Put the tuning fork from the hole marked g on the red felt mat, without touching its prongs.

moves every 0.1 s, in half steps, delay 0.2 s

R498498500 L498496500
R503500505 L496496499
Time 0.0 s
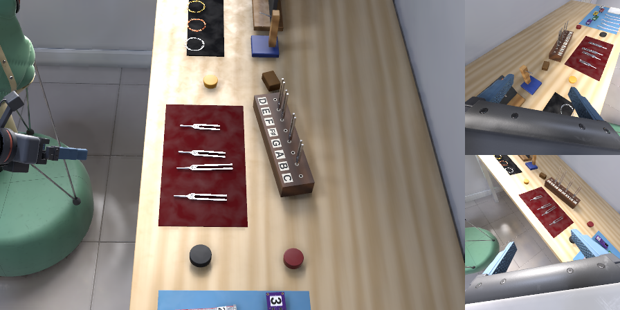C553 R431741427557567547581461457110e320792361 L510752593551557435415520451110e385693705

R516502511502502500500
R535508522504506501500
R553512534504510501500
R570516543506512501500
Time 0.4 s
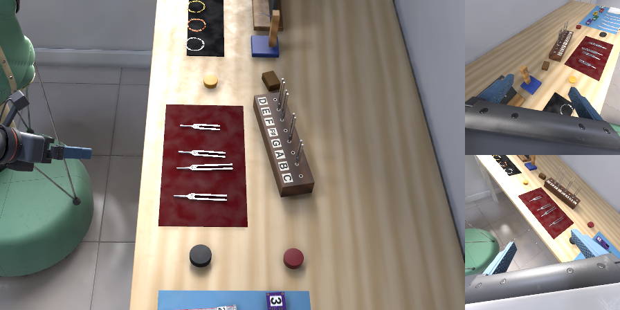C553 R434741428557567547581462456110e322792362 L510752593551557435415520451110e385693705

R579520548506514501496
R584524553506514501500
R582522551506514501488
R584524551508516501500
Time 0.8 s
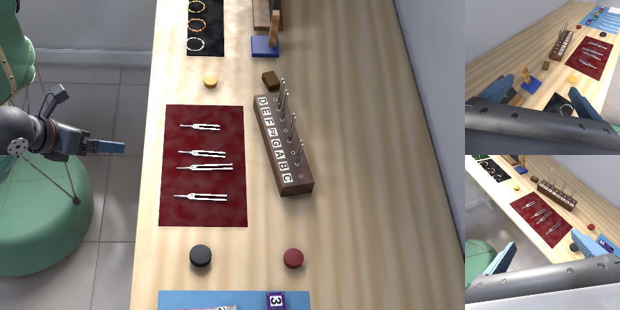C553 R450746438560566544577465447110e335793365 L510752593551557435415520451110e385693705

R583524549508516501488e579516538
R583524549508516503500e578516540
R586526552508518501486e578516544
R587526550508518501500e573516545
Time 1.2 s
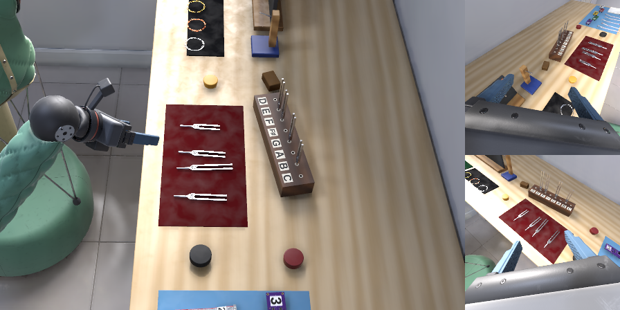C553 R469752449564565541572470437086e352796371 L510752593551557435415520451110e385693705

R585530549508518501484
R585530547508518501500
R585532547510518502484
R583532545510520504500
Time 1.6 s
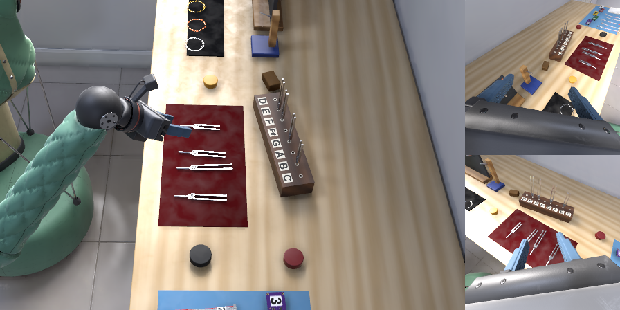C553 R488758460567564536563476426056e367798381 L510752593551557435415520451110e385692705

R583534545510520504489
R582534541508520501500
R582538541510522502500e558522563
R583540539510522502500e557524569
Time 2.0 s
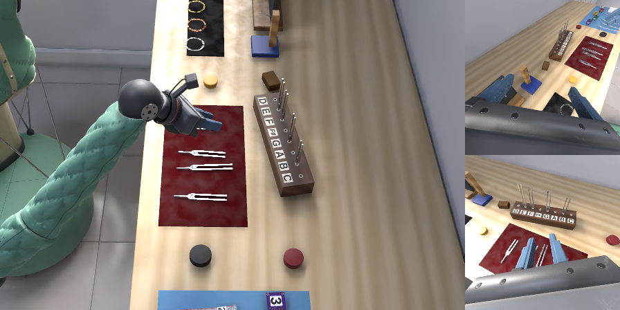C553 R507766470570564532553483417028e381800392 L510752593551557435415520451110e385692704

R585544539512524502500
R583546535512524502500
R578550530511524504497
R567548524510524504500
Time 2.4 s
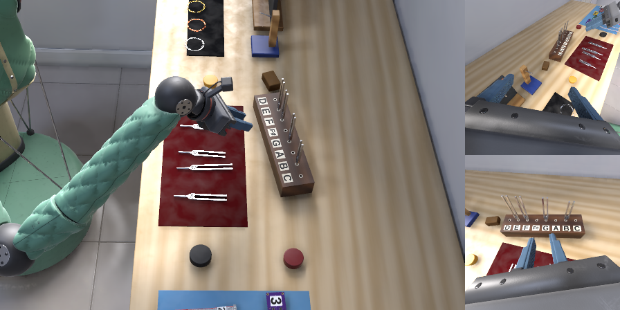C553 R526776478573564525539491408028e393804405 L510752593551557435415520451110e385692704

R552542517508520501500
R537532510506514501500
R524522504504510501500
R510510500
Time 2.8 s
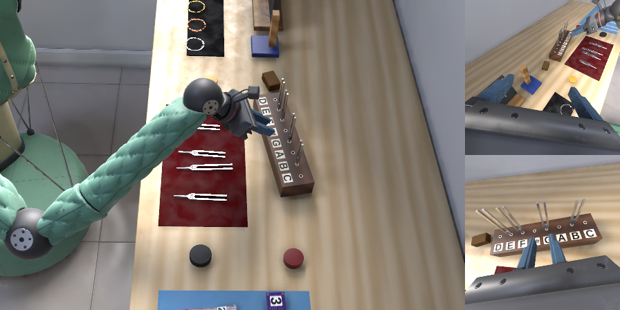C553 R540786484574564518525498403025e401808417 L510752593551557435415520451110e384692704

R502502500
hold
hold
hold
hold
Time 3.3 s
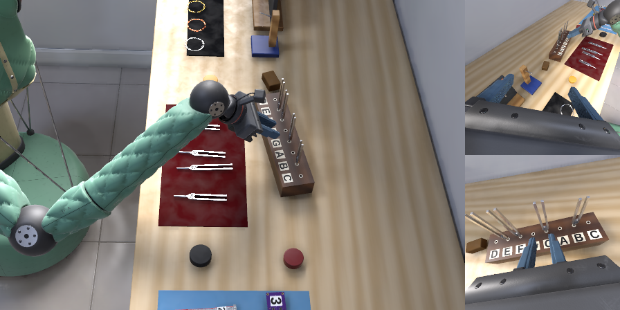C553 R542789484575564516522500402025e402809420 L510752593551557435415520451110e384692704

hold
R496494497
R494492497
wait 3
R502502498
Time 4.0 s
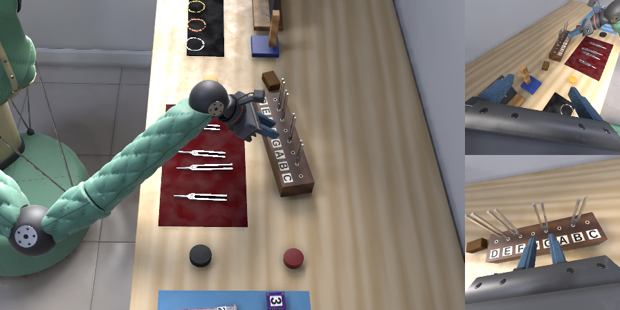C553 R542788484575564516522500402025e402808419 L510752593551557435415520451110e384692704

R509508497
R517514495502500500500
R521518496
R523520498
R520518501
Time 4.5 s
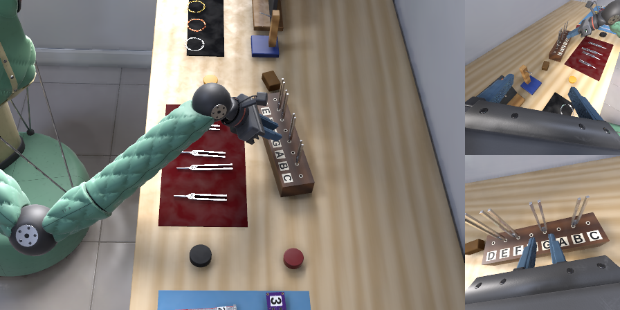C553 R544790483575564517522500402025e403809420 L510752593551557435415520451110e384692704

R518514503
R514510502
R508506501
R504502501
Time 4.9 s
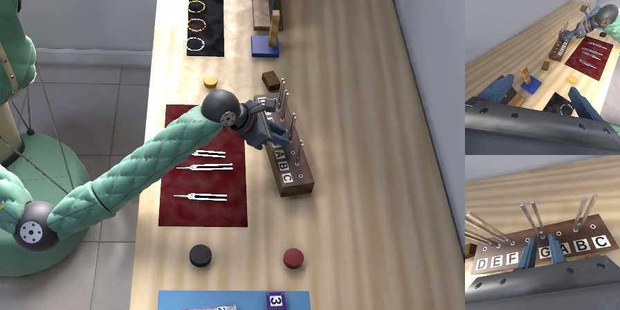C553 R549795483575564517522500402025e404809423 L510752593551557435415520451110e384692704

hold
hold
hold
hold
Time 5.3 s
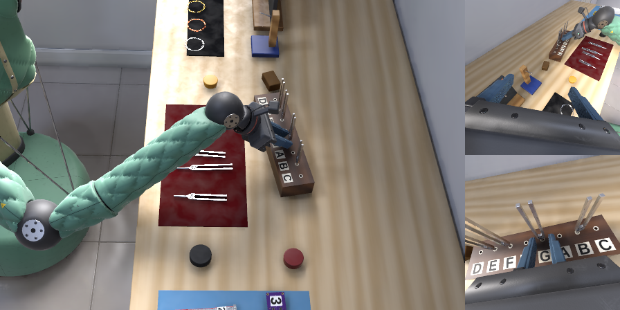C553 R551797483575564517522500402025e405809424 L510752593551557435415520451110e384692704

hold
hold
R498498500
R500500502
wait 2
R498496500500500500493
hold
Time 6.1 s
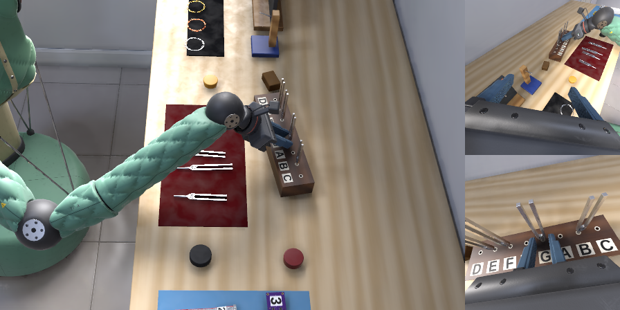C553 R551797484575564517522500402025e405809424 L510752593551557435415520451110e384692704

R498496500500500500493
hold
R496496499500500498494
hold
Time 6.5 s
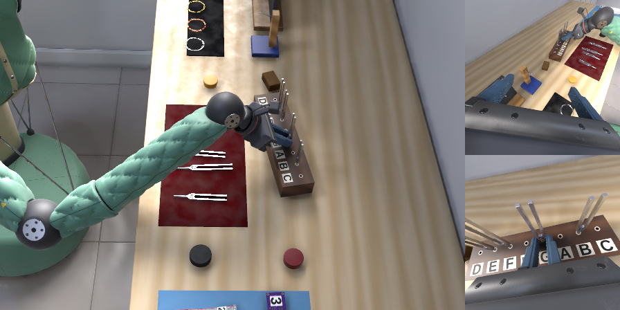C553 R551797484575565517522500402016e405809424 L510752593551557435415520451110e384692704

R498494500500500500494
R498490500
R498484500
R498478500
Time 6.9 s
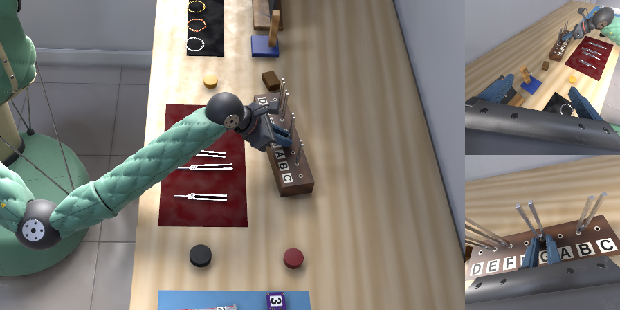C553 R551797484575564517522501402016e405809424 L510752593551557435415520451110e384692704

R496470499
R496464499
R498462500
R498468500e514488511
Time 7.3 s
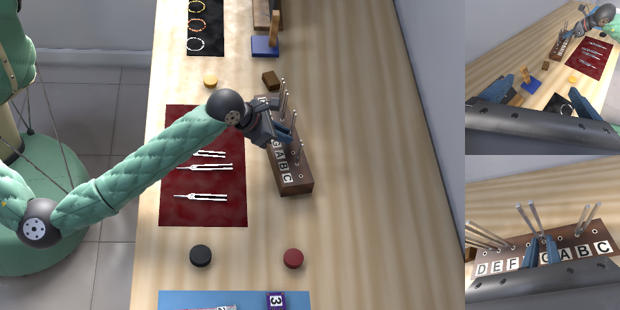C553 R551793484575564517522501402016e406807424 L510752593551557435415520451110e384692704

R498476500
hold
R496492499 L498496500
R496496499
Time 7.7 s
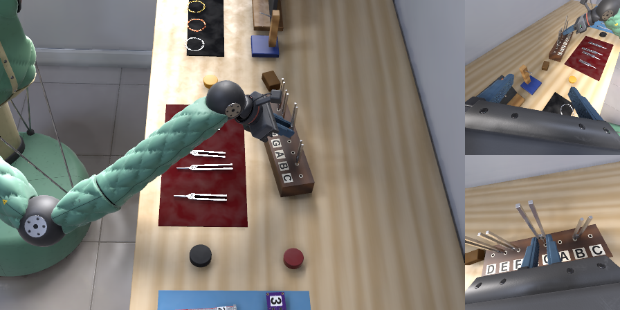C553 R551787484575564517522501402016e407805424 L510752593551557435415520451110e384692704

hold
R496496499
R486496498498498500500
R471494493494496499500
R452494482480486497500
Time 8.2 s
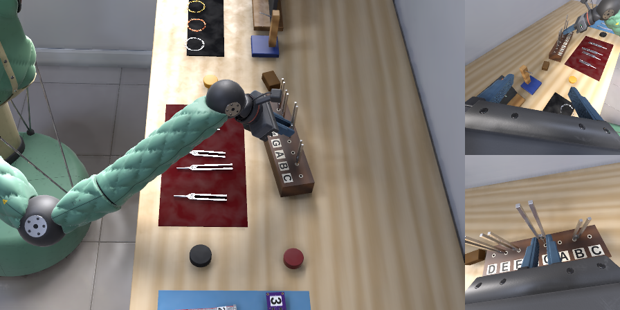C553 R551787484575564517522501402016e407804424 L510752593551557435415520451110e384692704

R439494475467472494500
R438496469454462494500
R444498470446456495500
R448500471440452494500
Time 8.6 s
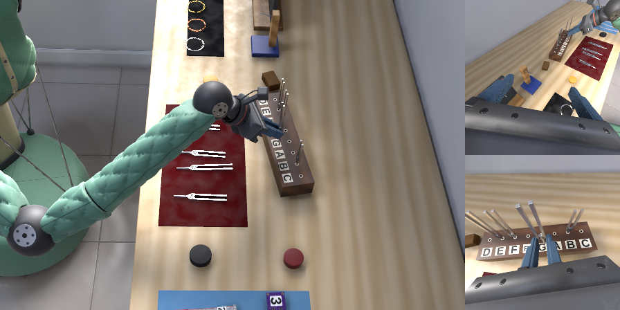C553 R542787480575565516532486406016e402804415 L510752593551557435415520451110e384692704

R452500471440450494500
R453502469442450496500
R455502470442450496500
R456502472444450496500e471452454
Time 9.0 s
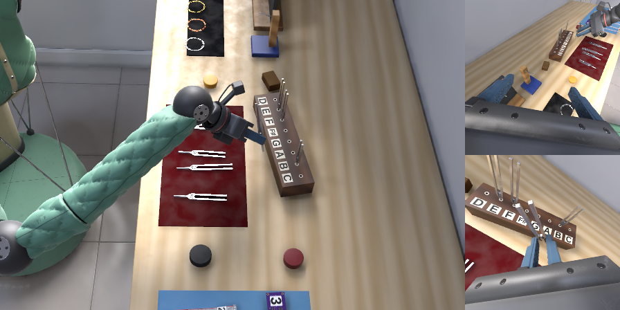C553 R531787474573567513558449436016e394793399 L510752593551557435415520451110e384692705

R458504472444450496500
R462506473444450496500
R463506477445448499500
R465508480443448498500
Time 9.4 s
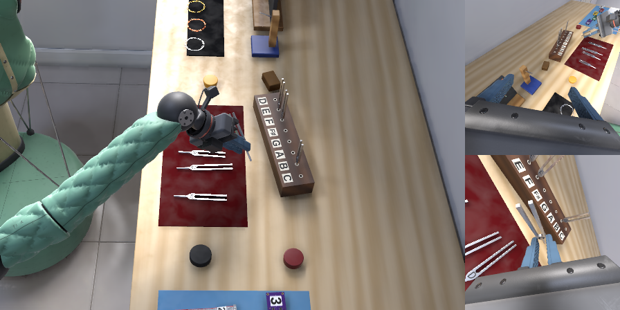C553 R522789468571569510570430488016e386782388 L510752593551557435415520451110e384693705

R467510480445448499500
R471510481445448499500
R473512483445448501500
R474514487445446501500
